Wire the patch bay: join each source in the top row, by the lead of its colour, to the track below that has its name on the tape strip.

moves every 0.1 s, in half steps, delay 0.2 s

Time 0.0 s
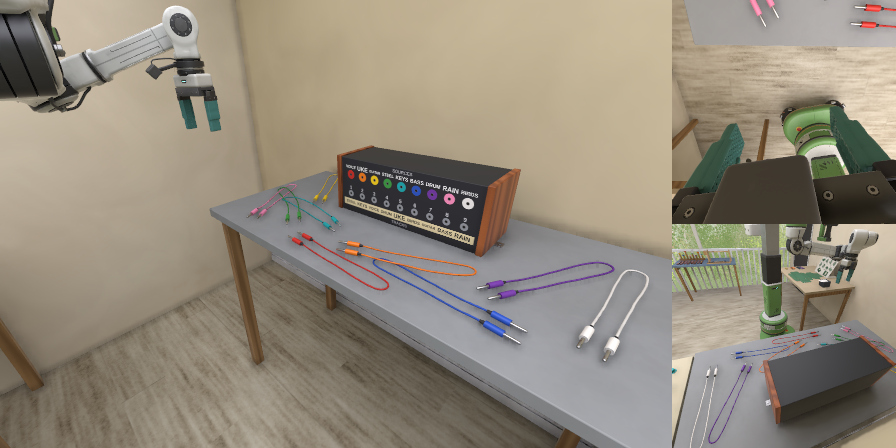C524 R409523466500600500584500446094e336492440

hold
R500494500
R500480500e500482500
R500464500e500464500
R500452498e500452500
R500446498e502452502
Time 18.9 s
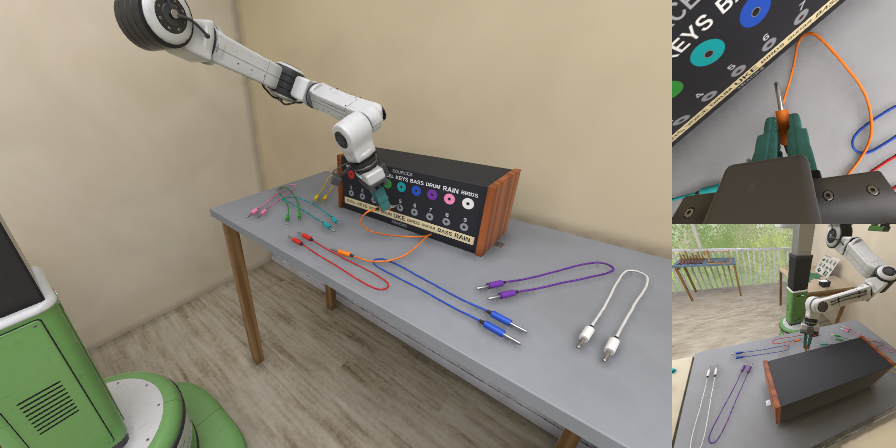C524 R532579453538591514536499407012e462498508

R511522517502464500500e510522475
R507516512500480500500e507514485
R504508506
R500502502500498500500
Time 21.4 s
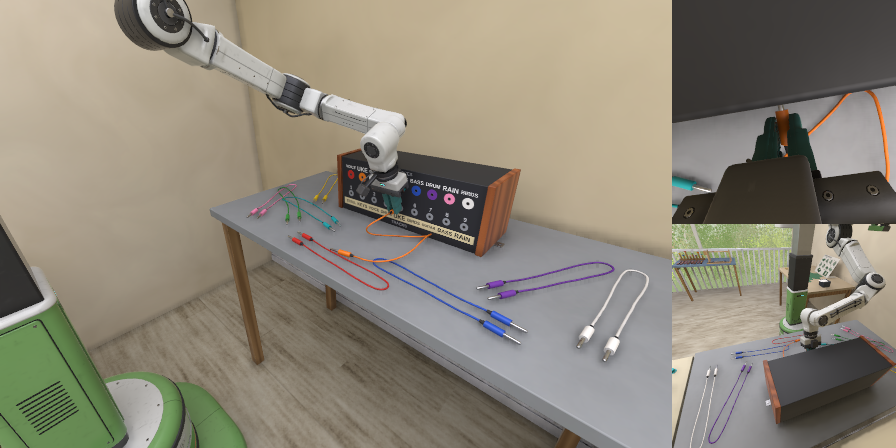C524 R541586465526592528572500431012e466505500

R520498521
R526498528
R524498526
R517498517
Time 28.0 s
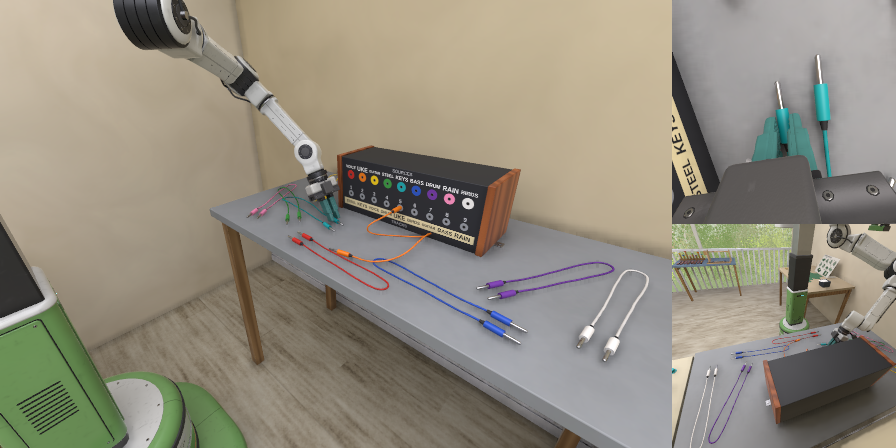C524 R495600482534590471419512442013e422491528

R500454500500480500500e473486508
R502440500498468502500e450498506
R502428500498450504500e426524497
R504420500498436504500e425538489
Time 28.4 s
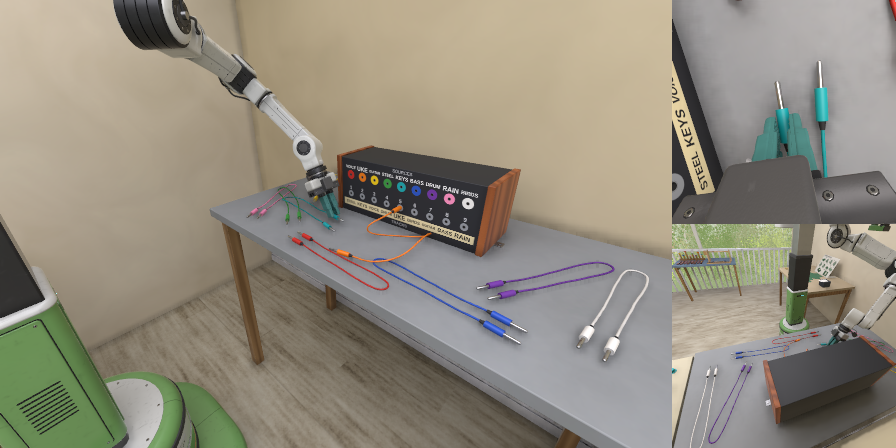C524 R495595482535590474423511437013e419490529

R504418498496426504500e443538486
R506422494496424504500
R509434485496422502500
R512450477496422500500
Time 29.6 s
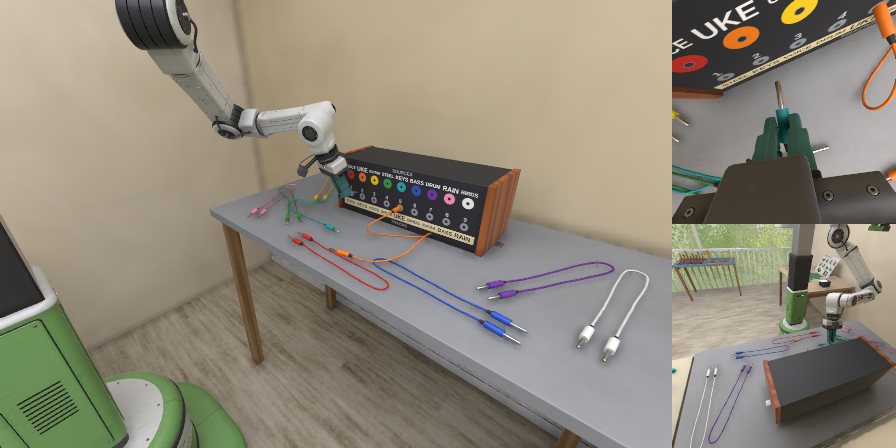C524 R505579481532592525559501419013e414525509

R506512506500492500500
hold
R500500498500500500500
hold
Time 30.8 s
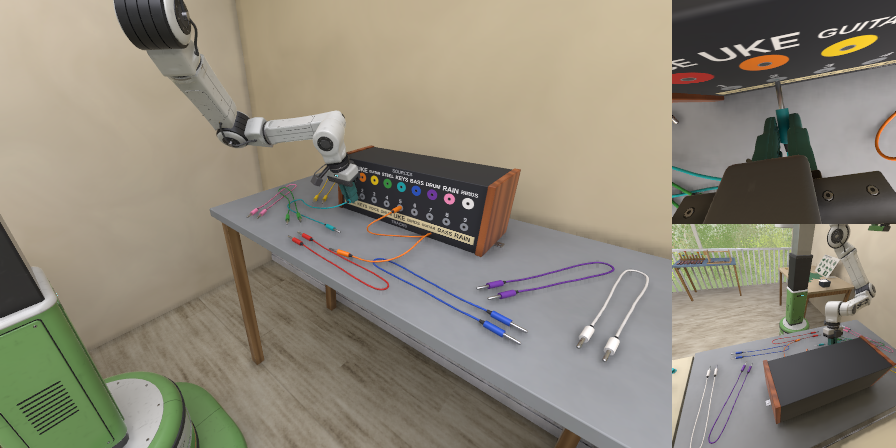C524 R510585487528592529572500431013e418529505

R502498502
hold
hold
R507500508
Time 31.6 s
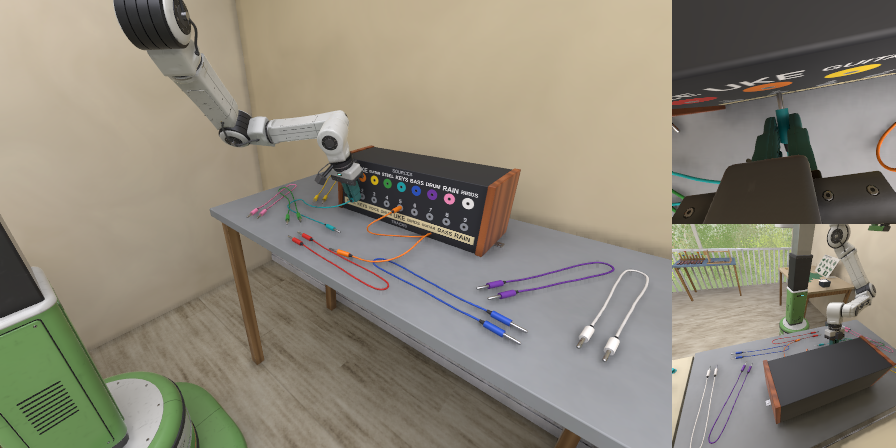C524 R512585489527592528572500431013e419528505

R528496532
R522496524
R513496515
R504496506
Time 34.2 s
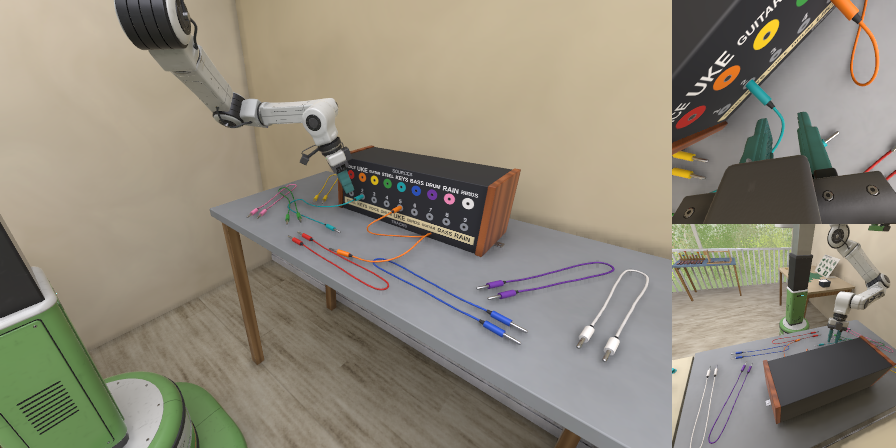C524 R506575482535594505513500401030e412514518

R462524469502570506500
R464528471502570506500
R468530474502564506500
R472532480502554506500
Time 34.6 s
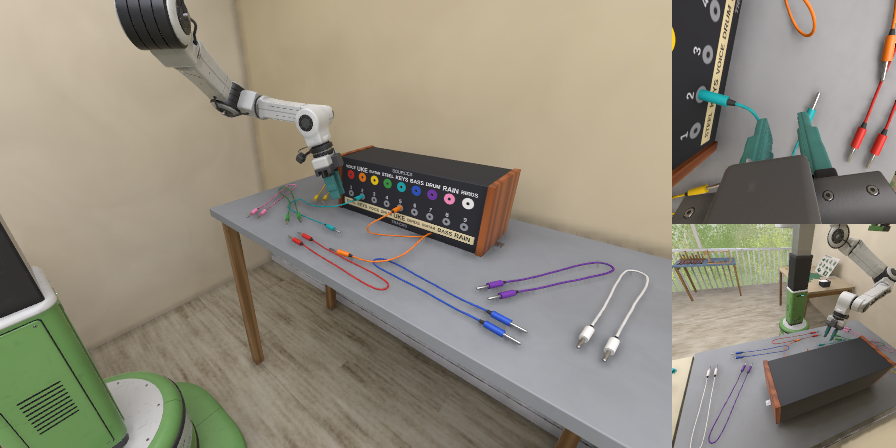C524 R497578475528595489462501407030e411506523

R481530485502540504500
R487524491502524502500
R494514494500512500500
R498506498
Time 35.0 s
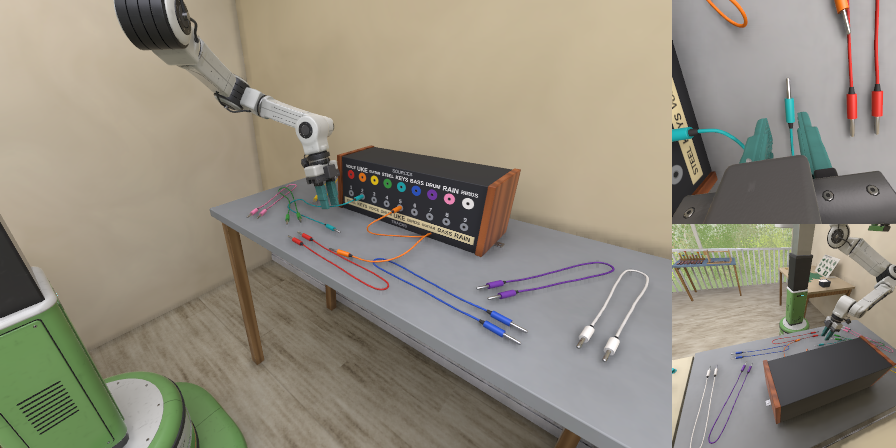C524 R492584471519596482432500427030e415503524

hold
hold
hold
R500510498
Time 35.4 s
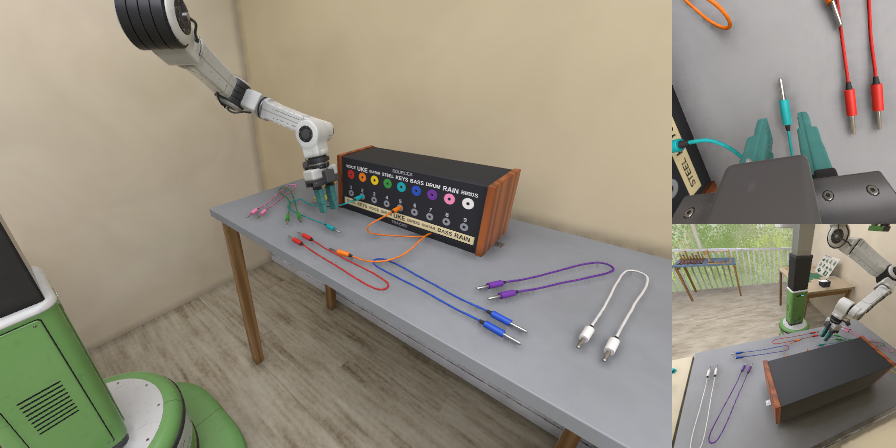C524 R491587470518597481426500433030e415503524

R500524498500502500500
R502542498500504500500
R502552498502504500500
R502552498e511520487
R500542498
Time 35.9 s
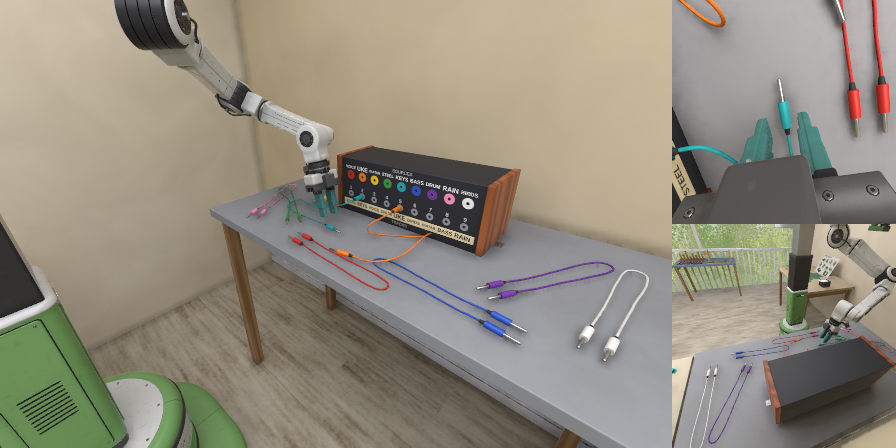C524 R491591469517597480425500434030e416506523

R500526500500500500500
R500516500
R500506500
hold
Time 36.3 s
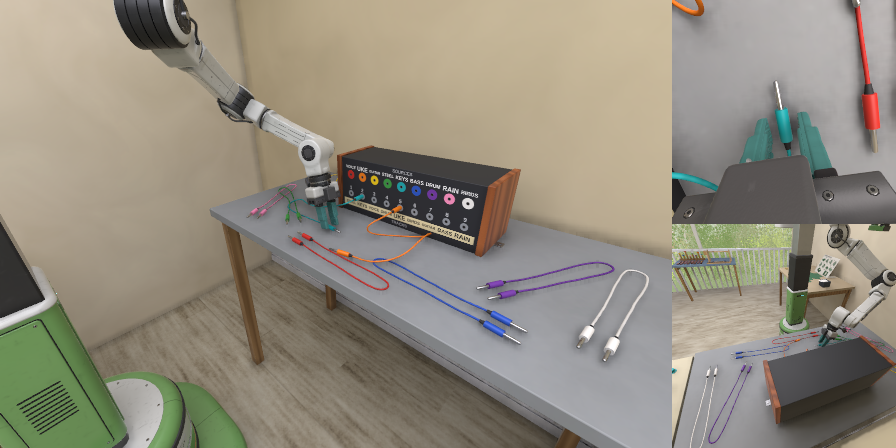C524 R491600469517597481424500435030e417509520

hold
hold
R500500500500500500470
hold
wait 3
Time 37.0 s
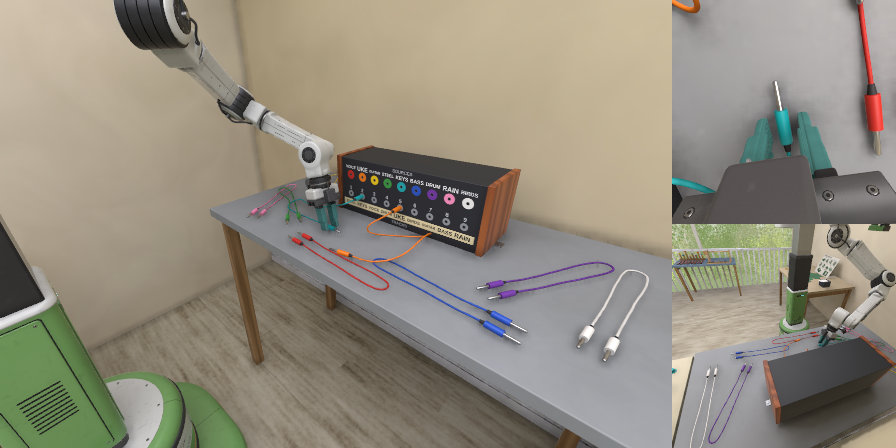C524 R491601469517597481424500435030e417510520

hold
hold
hold
R500492500
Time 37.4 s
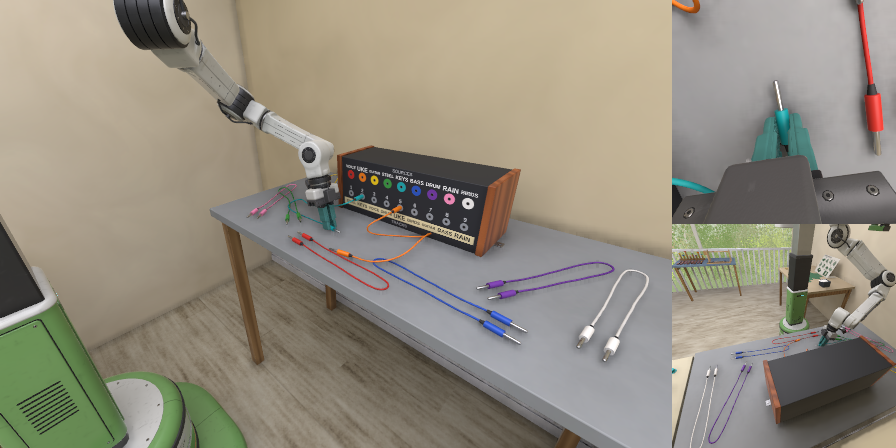C524 R491601469517597481424500435013e417510520

R500480500
R502460498
R504436496
R509414491500498500500
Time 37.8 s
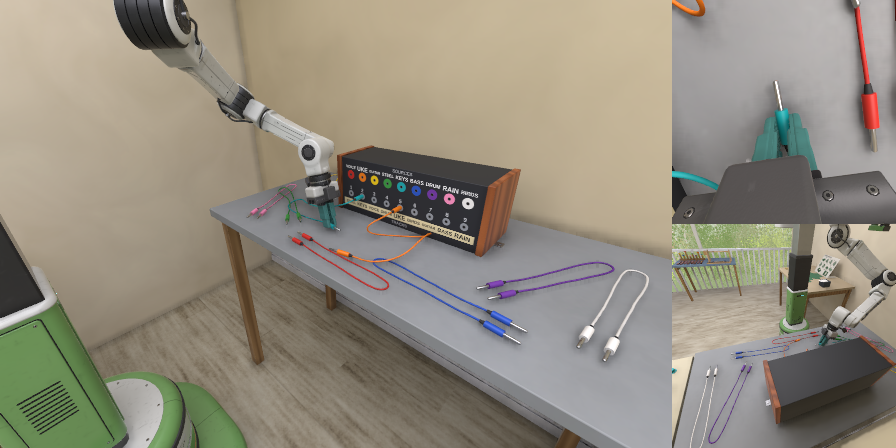C524 R491599469517597481424500435013e417509520

R515400489500490500500
R525398482500478500500e521464515
R532402476498462500500e531476508
R542412471498444500500e542494497
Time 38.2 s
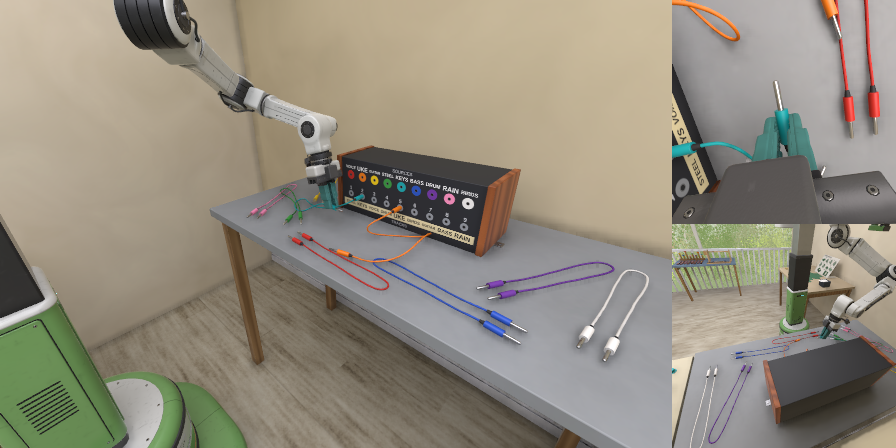C524 R494580467518597482428501431013e418502524

R550424466500430500500e557510484
R559438462500422500500e576520472
R567452459500418500500e591524461
R573468463500418500500e599526451
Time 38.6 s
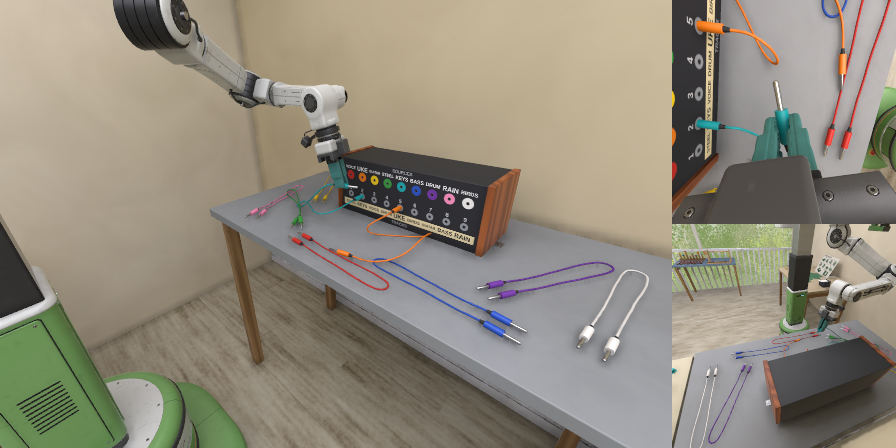C524 R503563461524597490463500407013e426500524

R580484470500418500500e596526443
R581506482500418498500e586528438
R578526496500420498500e570530439
R569540511500426498500e550530446
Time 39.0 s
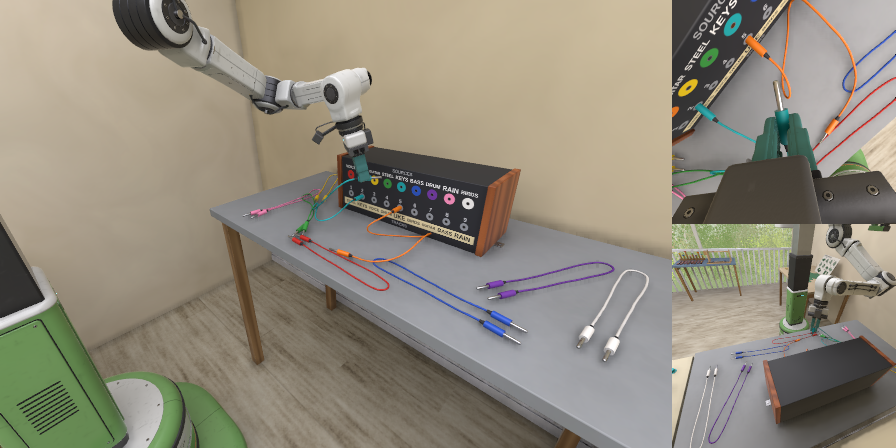C524 R519557454525597505521500402013e446505514

R556548522500438498500e533526456
R540544523500454498500
R526532520500472500500
R513520513500486500500
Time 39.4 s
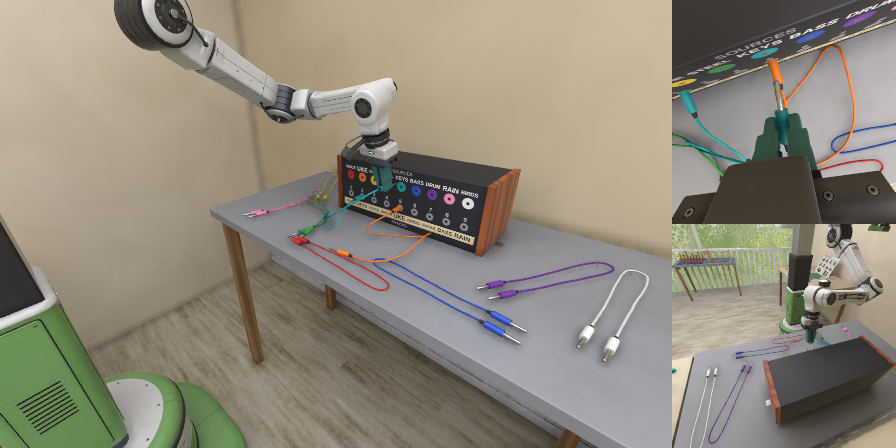C524 R532566457520597517565500424013e458511502

hold
hold
hold
R504500504
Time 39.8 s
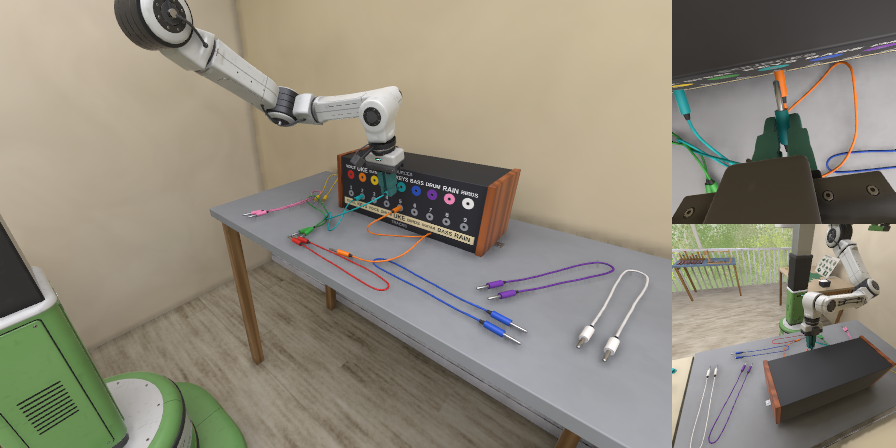C524 R535569459518597519572500431013e459513499

R509500509
R513500511
R513498513
R511498511
R511498511
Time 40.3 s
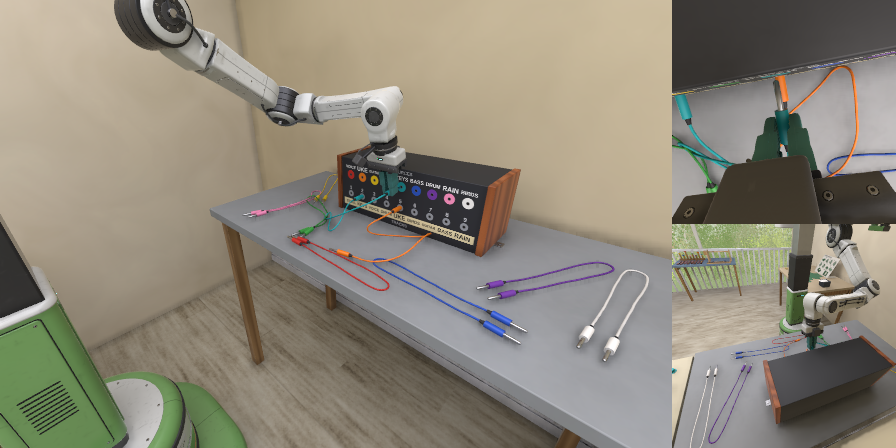C524 R536570460518597519572500431013e459513499

R513498513
R515498517
R520500521
R522500522
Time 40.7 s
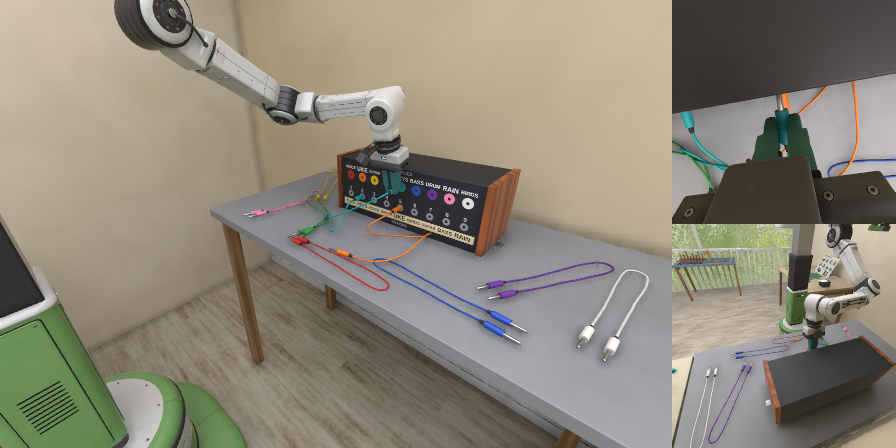C524 R539569463518597519572500431013e460512500

R524500524
R524500524
R517500519
hold
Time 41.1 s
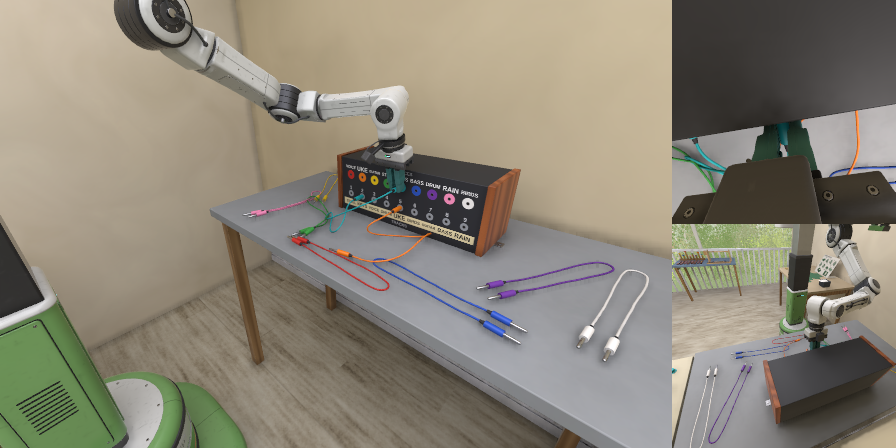C524 R542569466517597518572500430013e461511499

R509498511e500492506
R502498504
hold
R502498504
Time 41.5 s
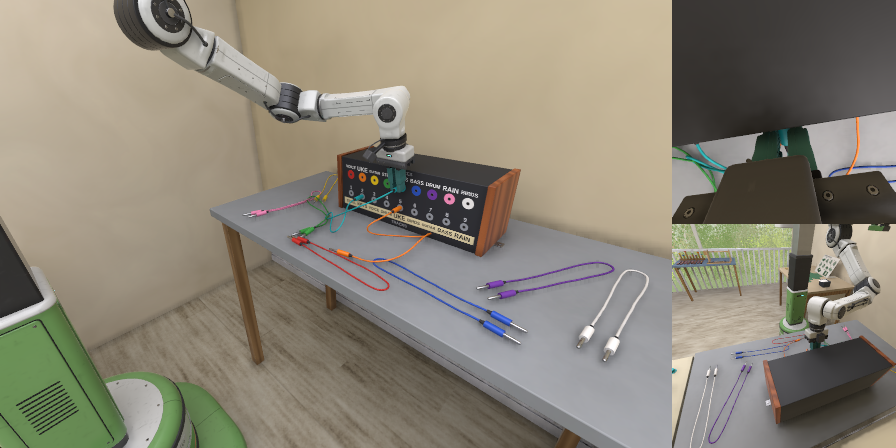C524 R542570466516597517572500430013e462510499

hold
hold
R502498504502498498517
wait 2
R502498504502500498500
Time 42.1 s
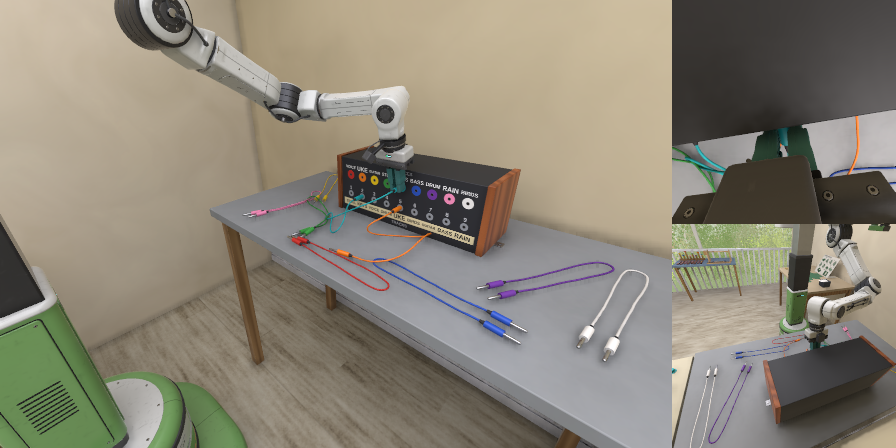C524 R542570466517597517572500431013e462510500

hold
hold
Re496512494
Re489536481
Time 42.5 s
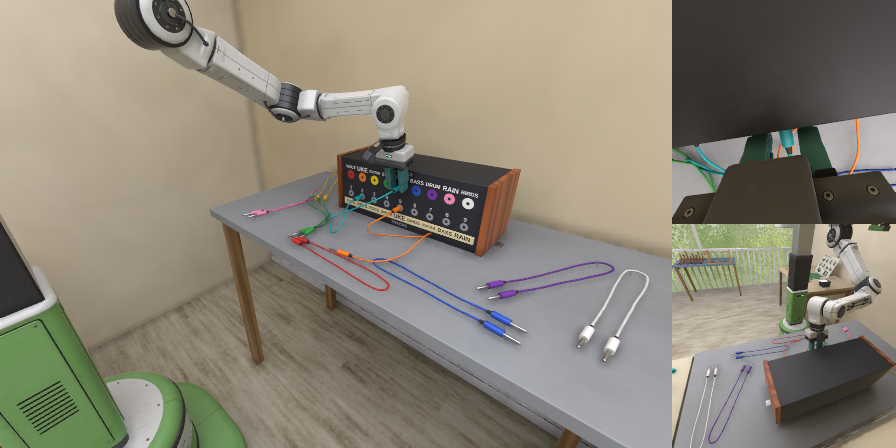C524 R543569467518597518572500431030e461510500

R500500498e484552469
Re483554463
Re483552459
Re485550457
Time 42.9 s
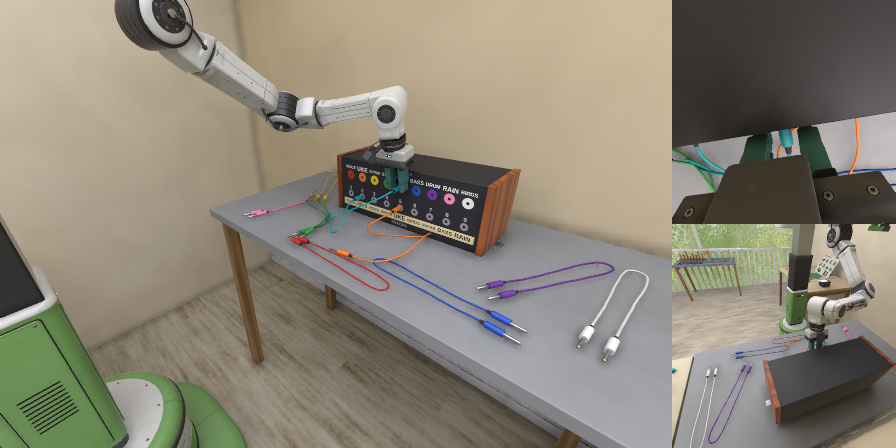C524 R543569467518597518572500431030e459517496

Re487546455
Re489542455
Re491538453
Re491536453
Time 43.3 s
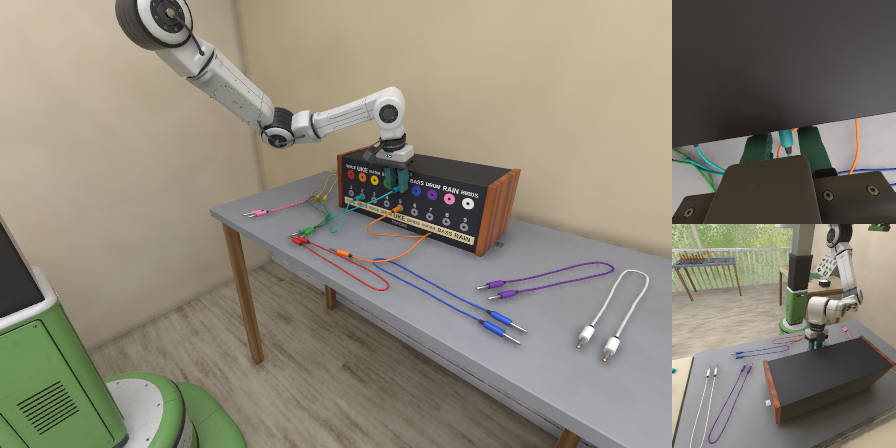C524 R543569467518597518572500431030e456527488

Re493532452
Re493528452
Re495524452
Re497522454
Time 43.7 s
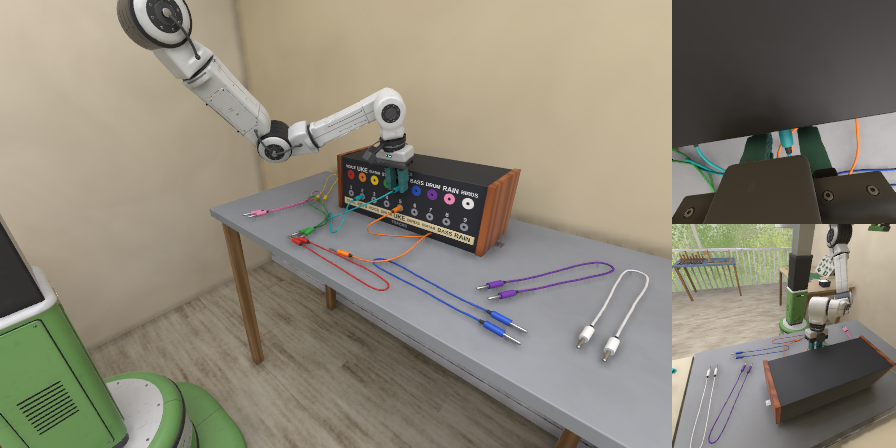C524 R543569467518597518572500431030e454534478

Re497520454
Re499518456
R500498500e499514458
Re499512458
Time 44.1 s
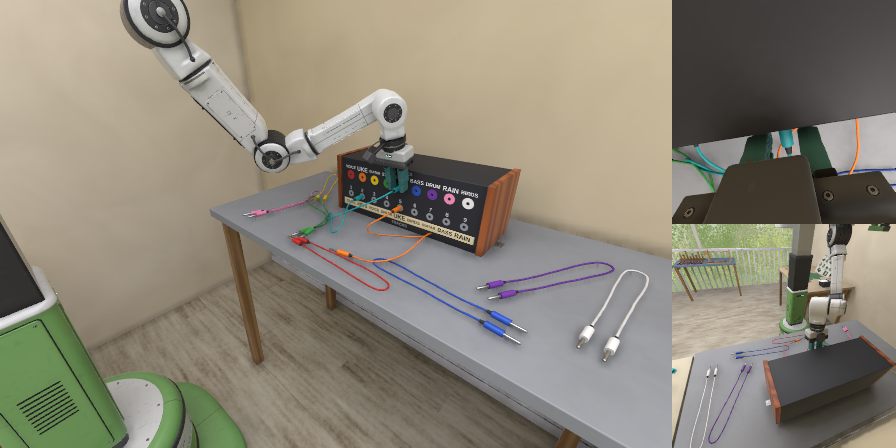C524 R543570467518597518572500431030e453539468

Re499510460
Re501510460
Re501508462
Re501506462
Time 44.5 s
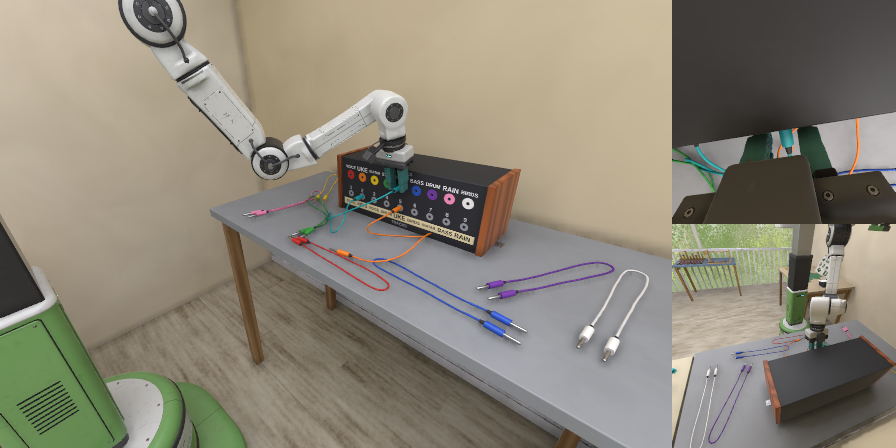C524 R543569467518597518572500431030e453542459

Re501504464
Re501504464
Re503502464
Re503502464
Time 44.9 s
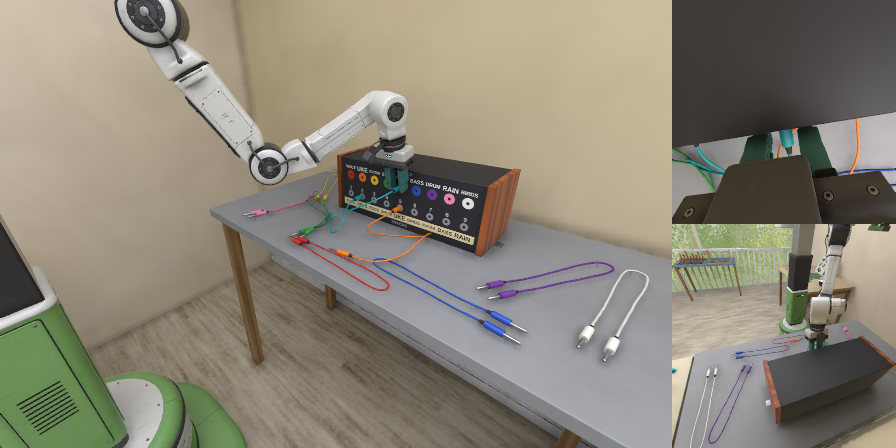C524 R543569467518597518572500431030e453543451

Re503500464
Re505498464
Re505496462
R502494494
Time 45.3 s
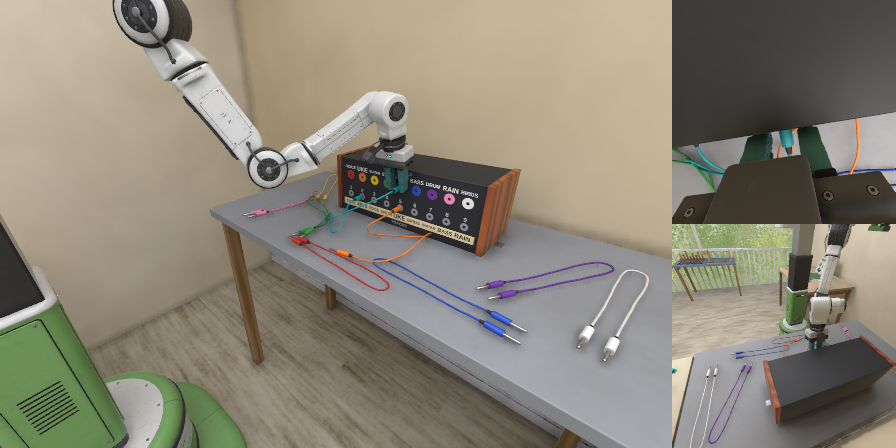C524 R543569467518597518572500431030e454543444

R505488486e508494475
R508478469500496500500
R506470449500492500500
R497468434500480500500
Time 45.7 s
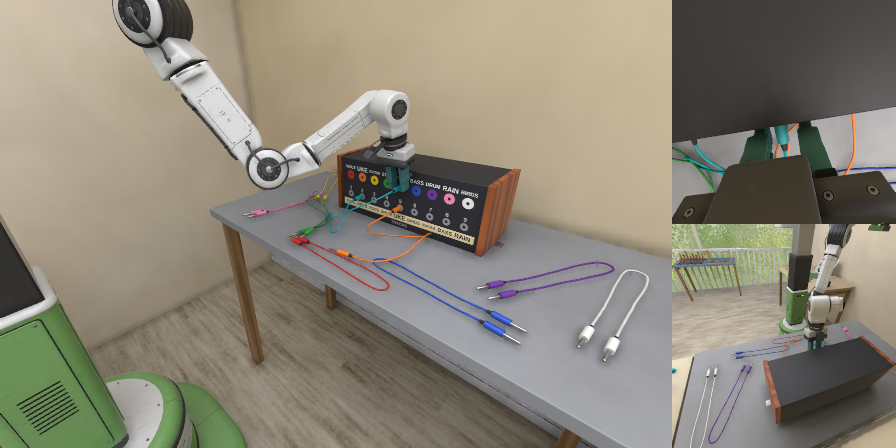C524 R543568465518597518572500431030e456543437

R483476431500464500500
R465490434500448500500
R452504441500436500500e479508457
R442514452500430500500e473506438
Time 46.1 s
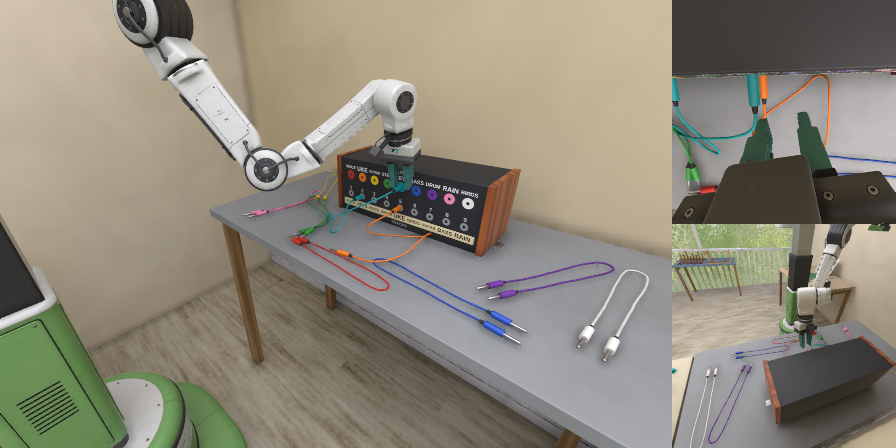C524 R542562452514597521584499446030e457541432

R441520460500430500500e468500422
R435528465500430502500e464496420
R433534467500428502500e463496427
R432536469500426502500e461496435
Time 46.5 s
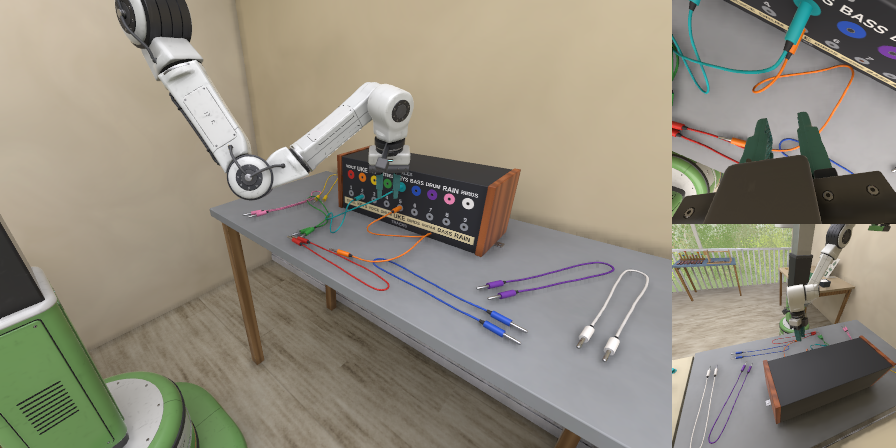C524 R530566442502597525600499493030e451543420

R432538471500426500500e462496443
R432540473500426500500e460496453
R434546475500426502500e463498465
R442546476500432502500e469494464
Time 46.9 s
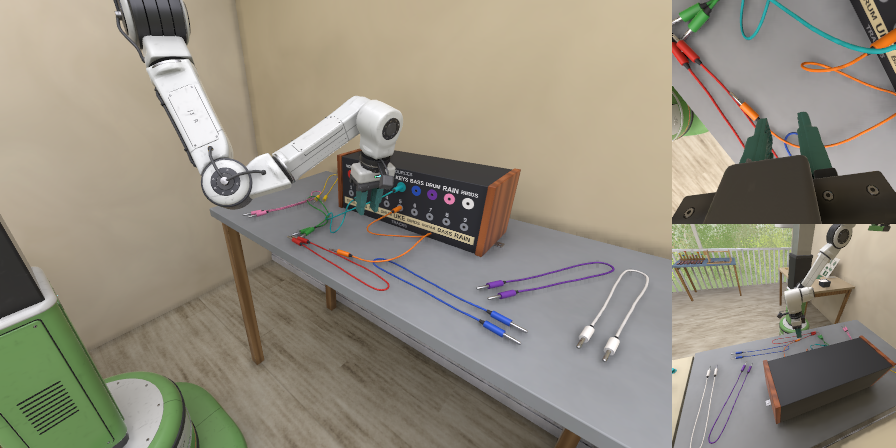C524 R515574436489597523589499545030e443542406

R452544479500444500500e474484452
R463538485500458500500e482478449
R477528490500474500500e491480463
R488518495500488502500e497490480
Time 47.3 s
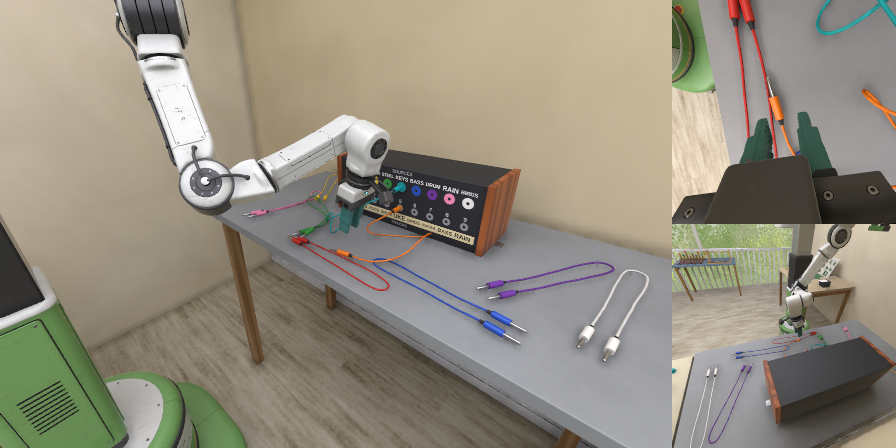C524 R504583431480597516560500580030e436540397

Re499496492
R500502500500500500500
hold
hold
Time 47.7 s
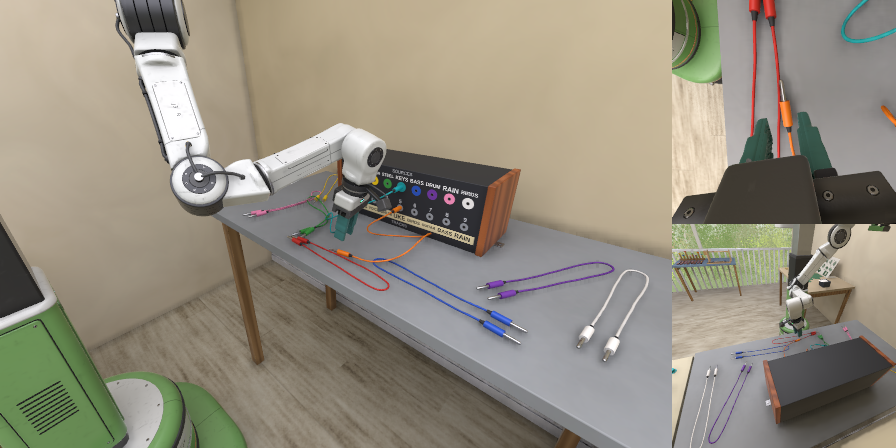C524 R501587430478597514553500585030e434538392

R500510504e502496498
R502524506500502500500e505492492
R505540508e511484483
R504552506500504500500e514480477
R502550504e509488487
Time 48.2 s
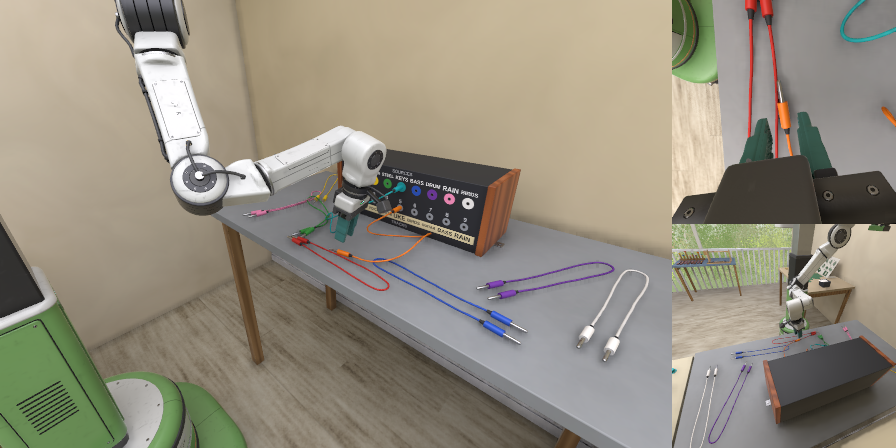C524 R502589431478597514554500584030e435537391

R500542500
R500528500
R500516500
hold
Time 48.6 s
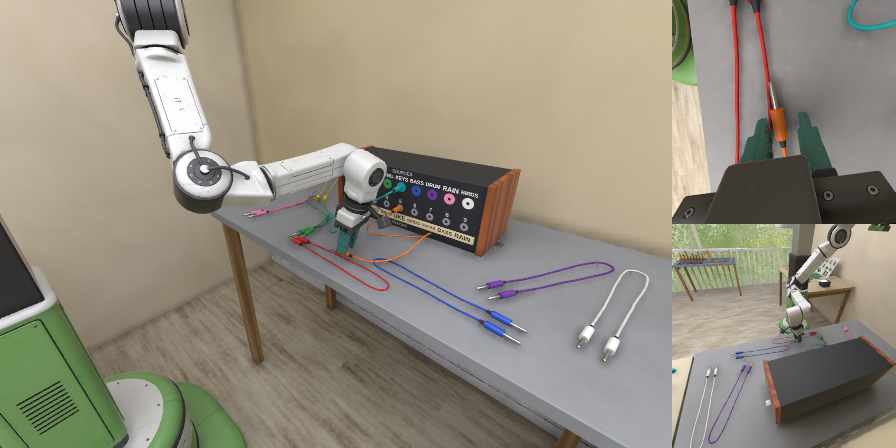C524 R502599431478596514555500584030e437535389

hold
R500504500500500500470
hold
hold
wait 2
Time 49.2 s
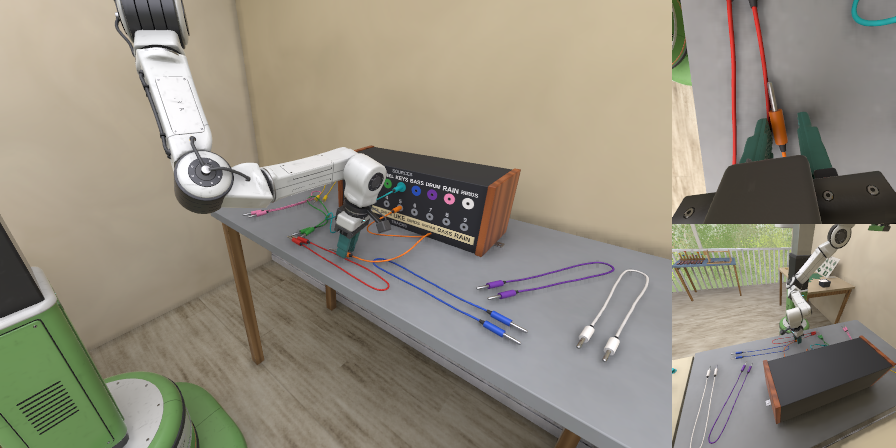C524 R502601431478597514555501583030e437535389

hold
R500504504
hold
hold
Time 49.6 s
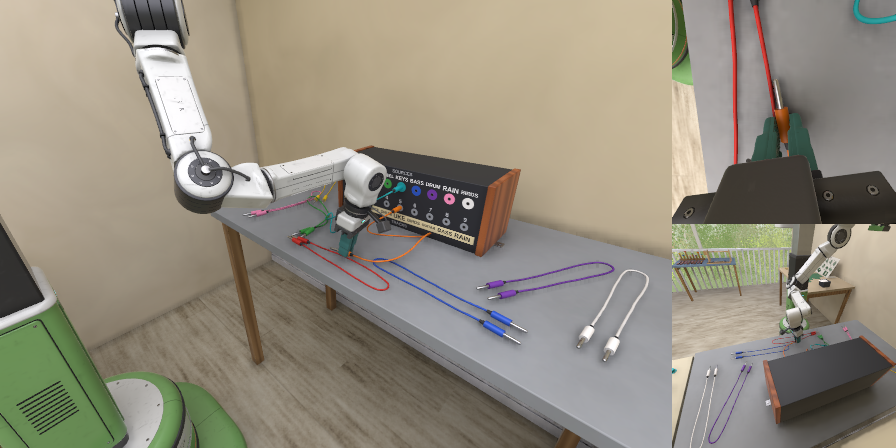C524 R502601431478597514555501583013e437535389

hold
R504504502
R508502499
R516500493
R523498486
R529496480
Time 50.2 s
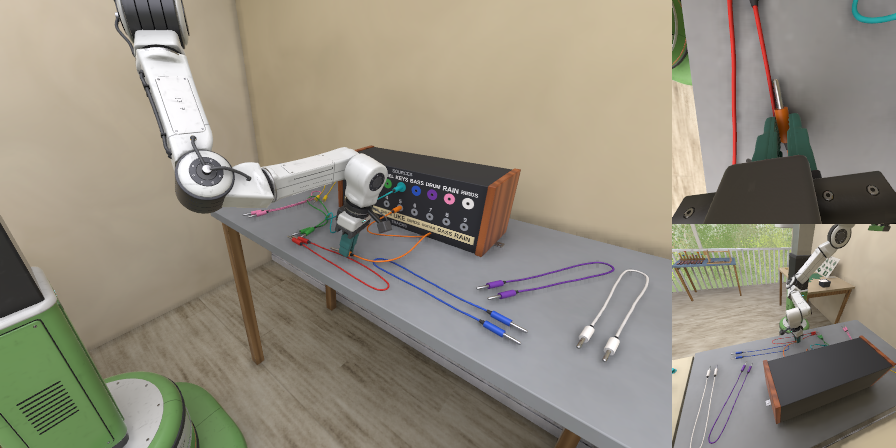C524 R503601431478596514555501583012e438535389

R531490480
R529476482
R521462488
R512440495
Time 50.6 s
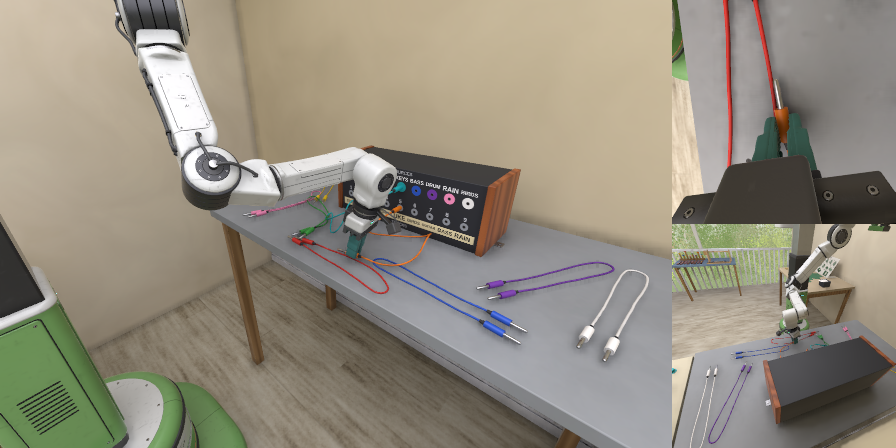C524 R508600428478596514555500583012e442532389

R504420506e511478479
R497406516500502500500e517456461
R492402525500508500500e524434446
R485406537500522500500e522430446
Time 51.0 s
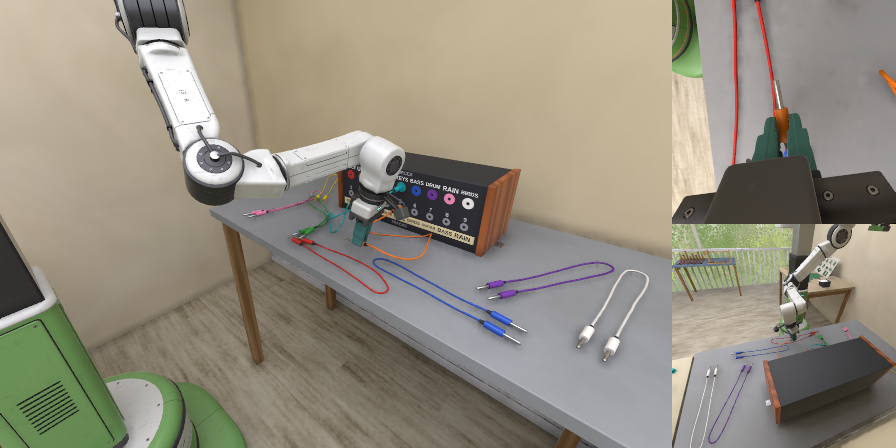C524 R511588427478597514555500583012e445529386

R482416549502538500500e517442459
R478428562502554502500e506466475
R477438570502566502500e496500498
R476450578500572500500e491528517
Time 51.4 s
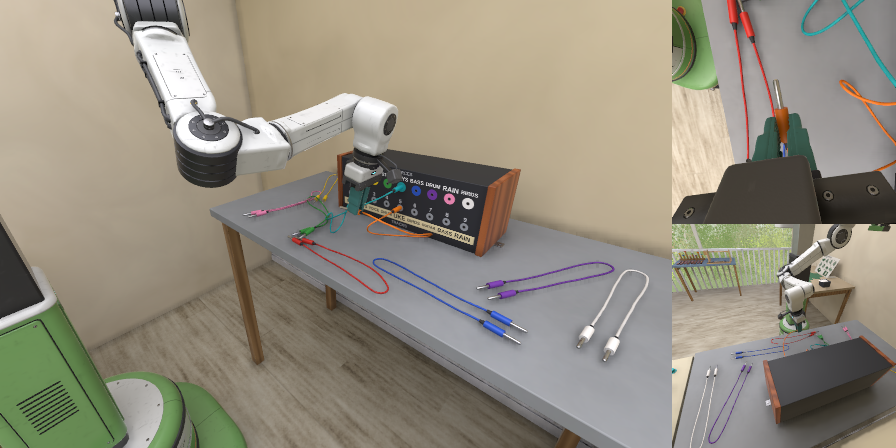C524 R509571433481597516564500577012e449516375

R476462582500576500500e492542531
R478474588500576500500e504530530
R482484590500576500500e516520531
R491498591500576500500e519532547
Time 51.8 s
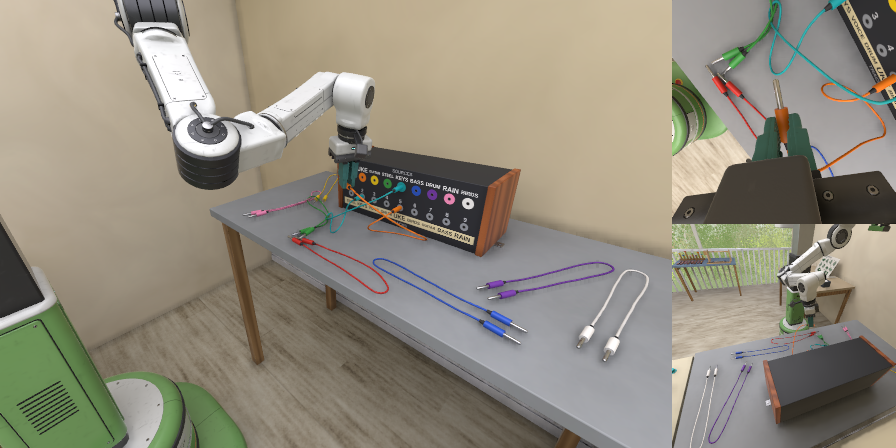C524 R504558450492597524595500532012e448519378

R498512588502576500500
R508528584500574500500
R515540575500572500500
R523548563500564500500
